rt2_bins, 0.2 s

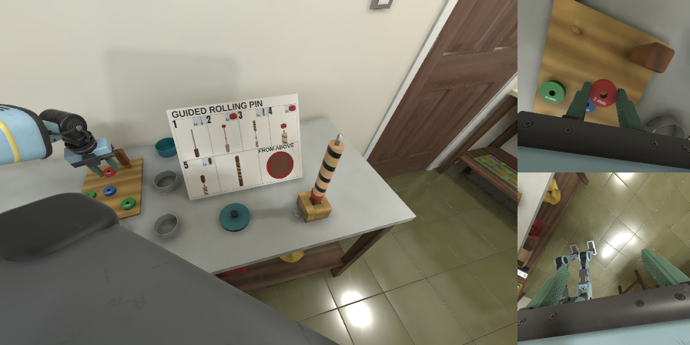R 354 -355 405, 0 0 -100, 0 -100 0, 110. L 373 707 69, 8 11 -99, 80 -60 0, 38. Base. Head 25 48. Camera 175 33 572, 61 28 -74, 42 -91 0

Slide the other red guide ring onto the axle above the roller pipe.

0 128 128 128 128 128 128 0 140 93 147 127 128 111 187 128 128 128 128 128
